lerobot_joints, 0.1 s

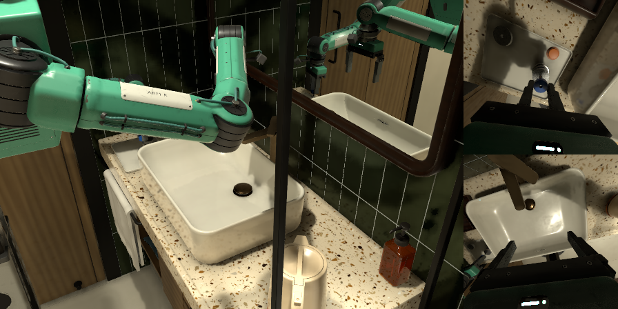R joints 69 8 -70 81 -114 102 -113, 607 45 1178, 0 0 -100, 0 -100 0, 110. L joints -10 38 1 103 37 -91 23, 409 464 925, 0 1 -100, 27 -96 -1, 29. Torso joints 898. Base. Camera 138 -1040 1746, 33 78 -52, 91 -41 -3
{"right_j1.pos": 68.7, "right_j2.pos": 7.6, "right_j3.pos": -70.3, "right_j4.pos": 80.9, "right_j5.pos": -114.1, "right_j6.pos": 102.0, "right_j7.pos": -113.0, "right_grip.pos": 100, "left_j1.pos": -9.9, "left_j2.pos": 38.1, "left_j3.pos": 0.7, "left_j4.pos": 103.1, "left_j5.pos": 36.9, "left_j6.pos": -90.6, "left_j7.pos": 22.9, "left_grip.pos": 26, "t1.pos": 898.5, "forward.pos": 0.0, "left.pos": 0.0, "turn_left.pos": 0.0}

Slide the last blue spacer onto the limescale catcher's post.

{"right_j1.pos": 68.7, "right_j2.pos": 7.6, "right_j3.pos": -70.3, "right_j4.pos": 80.9, "right_j5.pos": -114.1, "right_j6.pos": 102.0, "right_j7.pos": -113.0, "right_grip.pos": 100, "left_j1.pos": -9.8, "left_j2.pos": 37.9, "left_j3.pos": 0.5, "left_j4.pos": 102.5, "left_j5.pos": 36.7, "left_j6.pos": -90.1, "left_j7.pos": 22.7, "left_grip.pos": 24, "t1.pos": 898.5, "forward.pos": 0.0, "left.pos": 0.0, "turn_left.pos": 0.0}
